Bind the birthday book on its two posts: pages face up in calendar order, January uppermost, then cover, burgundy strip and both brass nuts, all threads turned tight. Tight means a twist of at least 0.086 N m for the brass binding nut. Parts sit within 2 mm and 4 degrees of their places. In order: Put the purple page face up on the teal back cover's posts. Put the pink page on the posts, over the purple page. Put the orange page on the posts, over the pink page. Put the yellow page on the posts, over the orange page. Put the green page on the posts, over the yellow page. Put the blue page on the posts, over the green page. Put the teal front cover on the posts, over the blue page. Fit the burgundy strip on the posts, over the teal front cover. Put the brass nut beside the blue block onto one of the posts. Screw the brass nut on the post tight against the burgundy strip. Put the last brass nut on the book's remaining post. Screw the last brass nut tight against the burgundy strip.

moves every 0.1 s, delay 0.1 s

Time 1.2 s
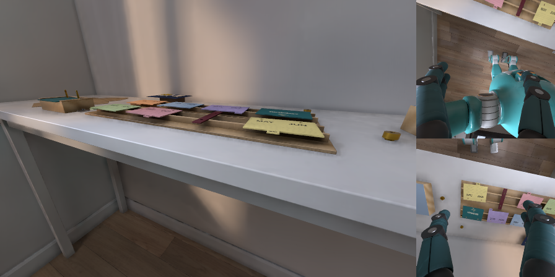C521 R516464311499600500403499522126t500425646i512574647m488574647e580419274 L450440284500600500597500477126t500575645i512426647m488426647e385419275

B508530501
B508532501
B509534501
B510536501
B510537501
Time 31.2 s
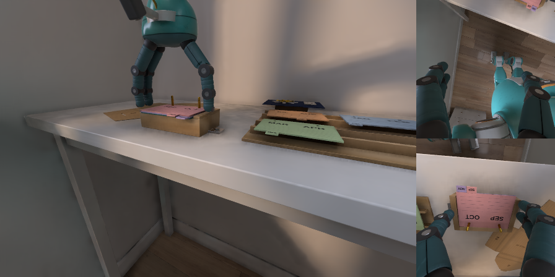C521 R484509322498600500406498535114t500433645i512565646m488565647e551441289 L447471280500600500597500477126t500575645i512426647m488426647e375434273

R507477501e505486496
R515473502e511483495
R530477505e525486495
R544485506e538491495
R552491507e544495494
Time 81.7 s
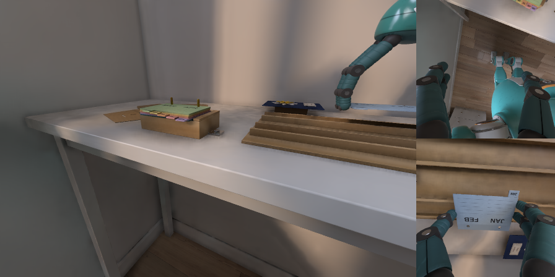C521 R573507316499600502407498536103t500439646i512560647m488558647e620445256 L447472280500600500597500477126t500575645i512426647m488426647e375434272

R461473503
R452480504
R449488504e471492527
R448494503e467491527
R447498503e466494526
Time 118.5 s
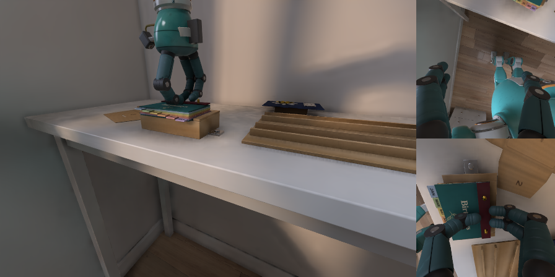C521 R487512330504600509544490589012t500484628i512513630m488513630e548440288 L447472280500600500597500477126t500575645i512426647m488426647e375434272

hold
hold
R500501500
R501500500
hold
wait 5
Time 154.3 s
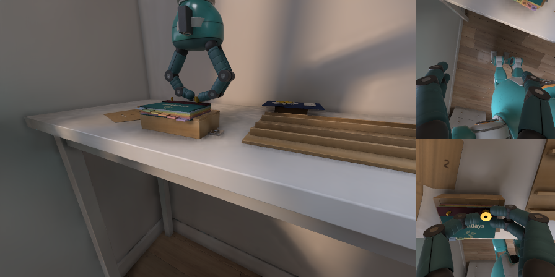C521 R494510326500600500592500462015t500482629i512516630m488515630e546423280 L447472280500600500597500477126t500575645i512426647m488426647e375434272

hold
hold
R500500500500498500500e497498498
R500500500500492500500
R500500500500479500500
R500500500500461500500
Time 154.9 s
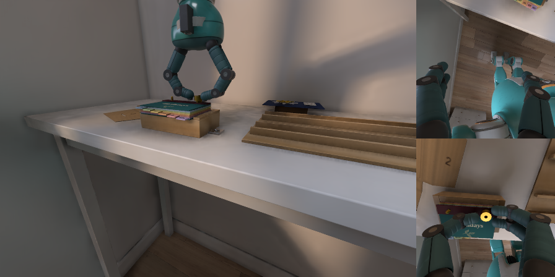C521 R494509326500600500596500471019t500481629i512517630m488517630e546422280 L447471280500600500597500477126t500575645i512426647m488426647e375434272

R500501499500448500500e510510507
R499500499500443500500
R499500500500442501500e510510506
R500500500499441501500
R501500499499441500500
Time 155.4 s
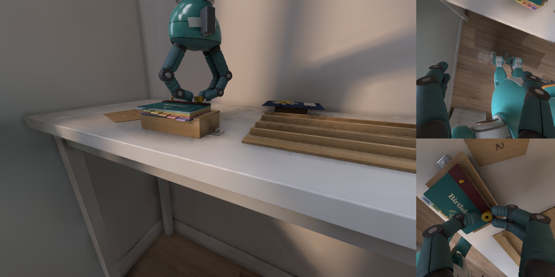C521 R494510326499600500578500562019t500481629i512517630m488517630e551427283 L447472280500600500597500477126t500575645i512426647m488426647e375434272

R500500500500441500500e508511505
R500500500500442501500
R500500499500442500500e506510504
R501501500500442500500
R500500500500441500500e504510504
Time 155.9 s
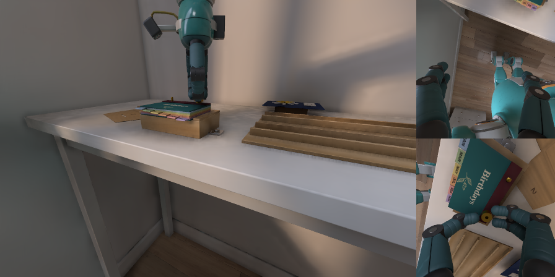C521 R494510326500600500483500598019t500481629i512517630m488517630e555433286 L447472280500600500597500477126t500575645i512426647m488426647e375434272

R500500500499441500500
R500500500499441500500e503509503
R500500500499441500500
R500500501500441501500e504507502
R500501501500441501500
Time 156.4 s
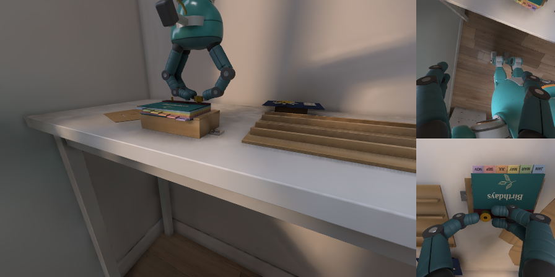C521 R495510326500600499405500531019t500481629i512517630m488517630e558439288 L447472280500600500597500477126t500575645i512426647m488426647e375434272

R500500501500442500500
R500500500500442500500e502507502
R499500500500442500500
R500499500500441500500
R500501500499441500500e501508502
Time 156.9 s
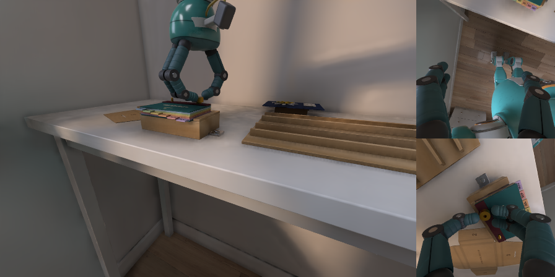C521 R495510326500600500428500431019t500481629i512517630m488517630e559444289 L447472280500600500597500477126t500575645i512426647m488426647e375434272

R500500501500441500500
R499499500500442500500
R499499500500442500500t500506500i500495500m500495500e500505501
R499501500500441500500
R499500500500450500500
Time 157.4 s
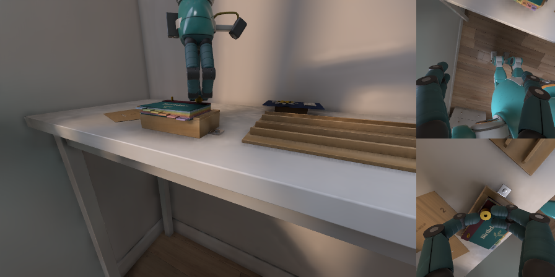C521 R495509327500600500527500404014t500484629i512515630m488515630e560448290 L447471280501600500597500477126t500575645i512426647m488426647e375434272

R500500500500473500500t500499500i500500501m500495500
R500500500500491500500i500501500m500495500
hold
R500501500500509500500t500501499i500498499m500500499e500496499
R500501500500532500500t500503499i500497499m500500499
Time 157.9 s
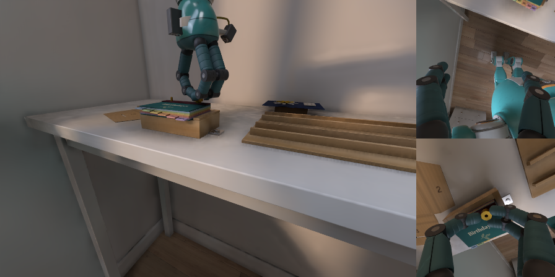C521 R494510327500600500558500418010t500484629i512514631m488510631e560449291 L447472280500600500597500477126t500575645i512426647m488426647e375434272

R501500500500551500500e499493499
R501500500500558500500
R500500500500560500500t500503499i500498499m500498499e499494499
R500501500500560500500i500497499
R500500500500560500500e499493499
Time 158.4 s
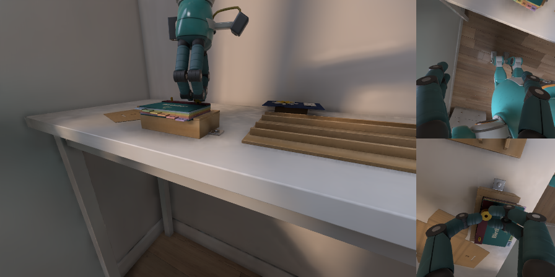C521 R495510327500600500467500406008t500486629i512513630m488510630e560446290 L447472280500600500597500477126t500575645i512426647m488426647e375434272

R500500499500559500500t500504498i500496498m500498499
R500501499500560500500e498489497
R500501499500560499500m500498499
R500501499500560499500
R499501500500559500500t500505498i500495498e496492498
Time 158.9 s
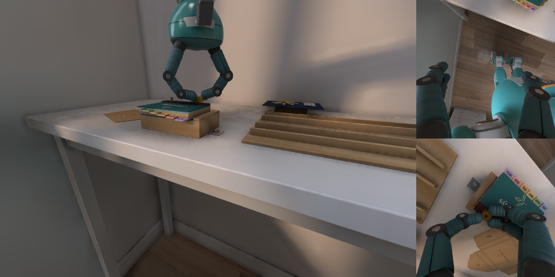C521 R495510326500600500401500486008t500486629i512512630m488510630e559442289 L447472280500600500597500477126t500575645i512426647m488426647e375434272

R499501500501560500500
R499501500501560500500
R499501500500560500500e496490497
R498501500500560500500
R498501500500559499500e492489496
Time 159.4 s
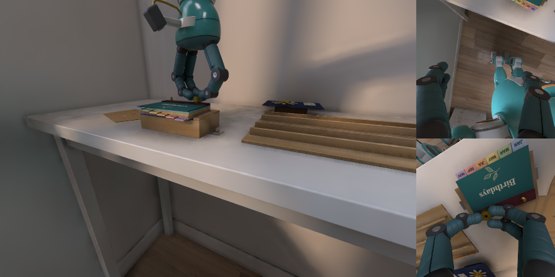C521 R495510326500600500443500582008t500486629i512512631m488510630e557437288 L447472280500600500597500477126t500575645i512426647m488426647e375434272

R498501500500559500500
R498501500500560500500e493488495
R499501500500560500500
R499501501500559499500
R499502501500559499500e491490495
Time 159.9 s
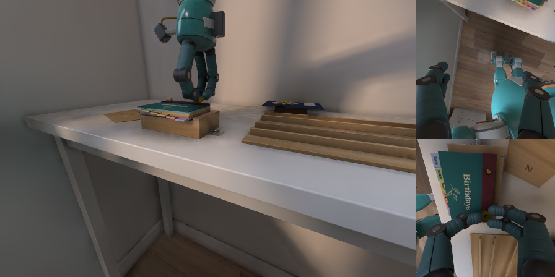C521 R495510326499600499546501589007t500486629i512512631m488510630e554431285 L447472280500600500597500477126t500575645i512426647m488426647e375434272

R499502501501560499500
R499502501501560499500e487487493
R500502502500559500500
R500502502500560500500
R501502502500550499500e490492494
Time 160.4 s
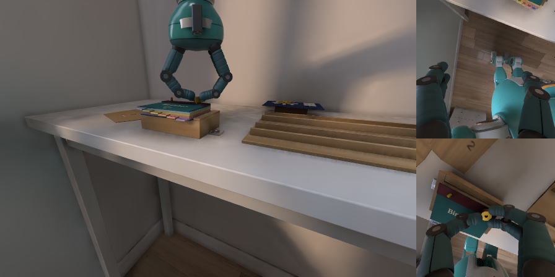C521 R494510326499600500600501499007t500486629i512512631m488510630e549425282 L447472280500600500597500477126t500575645i512426647m488426647e375434272

R501502501500528499500
hold
hold
R500500500500500500500
hold
hold
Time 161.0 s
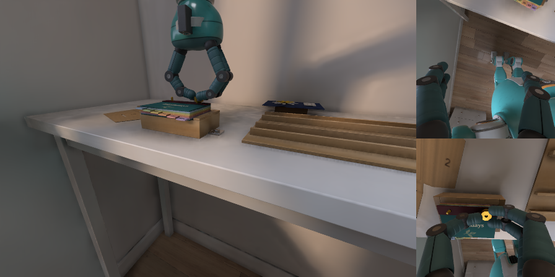C521 R494509326500600500593500464007t500486629i512512631m488510630e546423281 L447472280500600500597500477126t500575645i512426647m488426647e375434272

hold
Rm500498500
Rt500502499i500497499m500499500
R501501500t500499500i500501500m500501500
Rt500498500i500502500m500502500
Rt500497500i500503500m500503500
Rt500496500i500505500m500504500
Rm500504500
hold
Ri500501500m500503500
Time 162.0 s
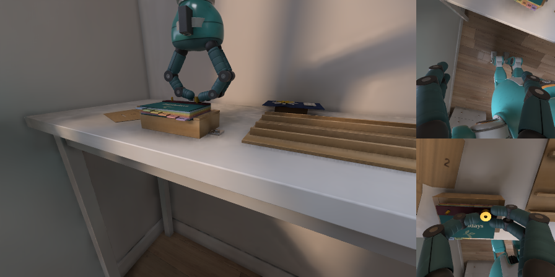C521 R494510326500600500593500464016t500482629i512517631m488514630e546423281 L447472280500600500597500477126t500575645i512426647m488426647e375434272

hold
hold
R500500500500495500500m500501501
R500500500500489500500
R500501500500474500500
R500501500499456500500e508510506
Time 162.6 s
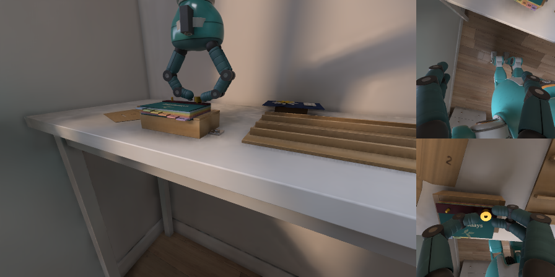C521 R494510326500600500596500471019t500481629i512518631m488517631e547423281 L447472280500600500597500477126t500575645i512426647m488426647e375434272

R500501500499445500500
R500500500500442501500e510510506
R500500500500442501500
R500500499500442500500
R500500499499442500500e509512505
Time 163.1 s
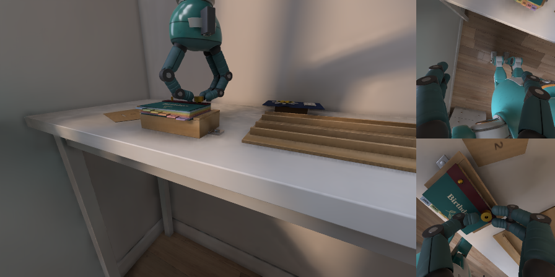C521 R494510326500600500579500561019t500481629i512518631m488517631e552429284 L447471280500600500597500477126t500575645i512426647m488426647e375434272

R500500500499442501500
R500500500500441501500e505510505
R500500500500441500500
R500500500500442500500e505509503
R500501500500442500500
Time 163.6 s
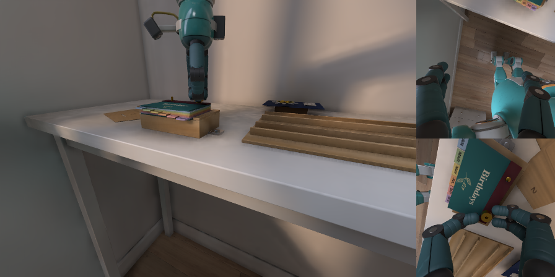C521 R494510326500600500484500599019t500481629i512518631m488517631e556435287 L447471280501600500597500477126t500575645i512426647m488426647e375434272

R500500500500441500500e504509503
R500500500499441500500
R500500500499442500500e503510503
R500500500500442500500
R500500501500442501500e503507502
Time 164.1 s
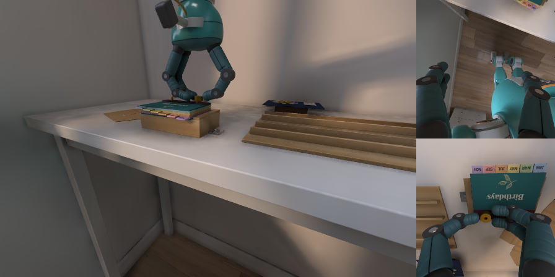C521 R495510326500600500406500533019t500481629i512518631m488517631e558440289 L447471280500600500597500477126t500575645i512426647m488426647e375434272

R500500501499442500500
R500500501500441500500
R500500500500441500500e502507502
R500500500500442500500
R499500500500442500500e501506501
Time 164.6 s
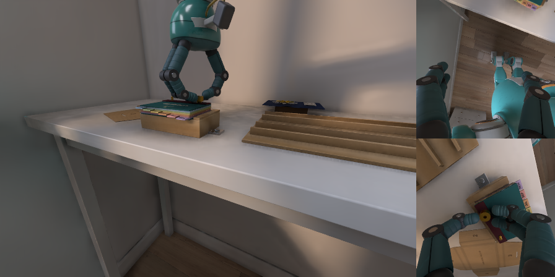C521 R495510327500600500426500433019t500481629i512518631m488517631e560445290 L447471280500600500597500477126t500575645i512426647m488426647e375434272

R499500500499441500500
R499500501499441500500t500501501i500499500m500499500e499505501
R499501500500442500500t500505501i500495500m500495500
R499499500500442501500t500505500
R500499500500456500500t500505500i500495500m500495500e501502500
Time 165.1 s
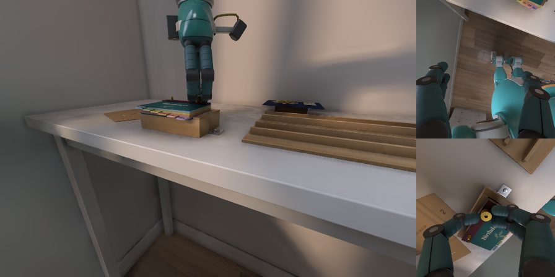C521 R494510327500600500524500403016t500482630i512516631m488516631e560448291 L447471280500600500597500477126t500575645i512426647m488426647e375434272

R500501500500479500500t500504500i500499500m500495500
R500500500t500498500m500495500
Rm500497499
Rt500503498i500496498m500498498
Rt500507496i500494497m500496497
Rt500505498i500496498m500498498
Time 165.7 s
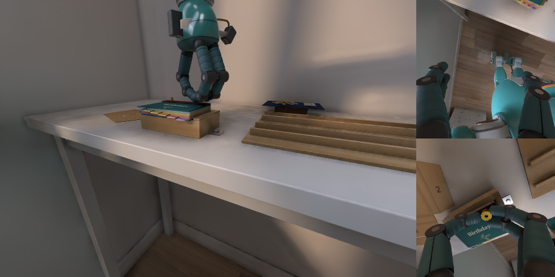C521 R494510327500600500559500420009t500485629i512513631m488510631e560449291 L447472280500600500597500477126t500575645i512426647m488426647e375434272

Rt500505498i500495498m500496498
R500501500t500505497i500494497m500496497
R500502500500511500500
R500503500500528500500t500506497m500495497
R500503500500540500500i500494497
R500502500500543500500t500507496i500493497m500494497
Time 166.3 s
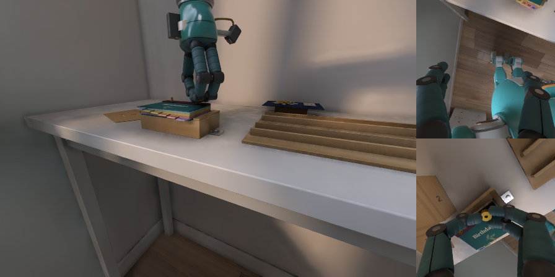C521 R495510327500600500536500407008t500486629i512512630m488510630e560449291 L447472280500600500597500477126t500575645i512426647m488426647e375434272

R500502499500544500500t500508496i500492497m500493497
R500502499500544500500
R500502499500545500500t500509496
R500502499500544500500
R500501499500544500500
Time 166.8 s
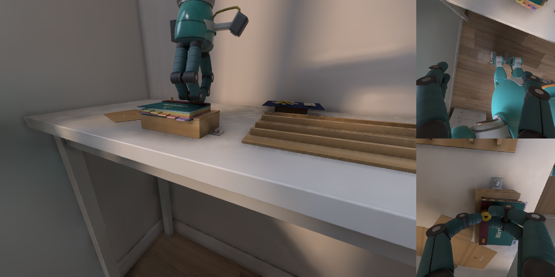C521 R495510327500600500458500409007t500486629i512512630m488509630e560449291 L447472280500600500597500477126t500575645i512426647m488426647e375434272

R500501499500544500500
R500502499500544499500
R499501499500544499500
R499501499500544500500
R499502499501544500500
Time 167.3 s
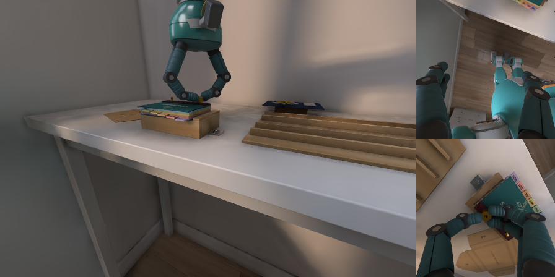C521 R495510327500600499406500467007t500486629i512512631m488509630e560448290 L447472280500600500597500477126t500575645i512426647m488426647e375434272

R499502499500544500500
R499502499500544500500
R499501499500544500500
R498502499500544499500
R498501499500544499500
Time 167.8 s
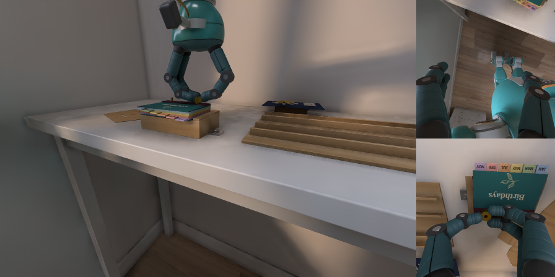C521 R495510326499600500411500545007t500486629i512512631m488509630e560447290 L447472280500600500597500477126t500575645i512426647m488426647e375434272

R498501499500544500500
R498502500500544500500
R498502500500544500500
R498502500500544500500
R498502500500545500500
